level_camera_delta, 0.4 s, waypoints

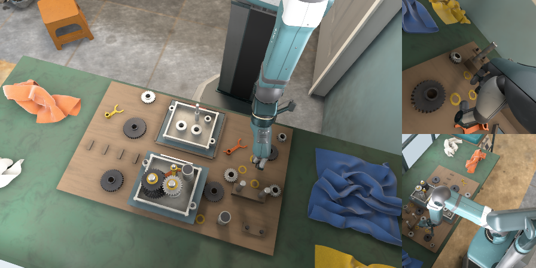R 205 795 278, 0 100 0, -8 0 -100, 25, tips 16 19 107, 16 75 108, 6 43 74. Base. Camera 858, 3 92 40, 100 -3 0

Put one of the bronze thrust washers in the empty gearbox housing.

R499521501500500500499t500501499i500499500m500500500 B500500500
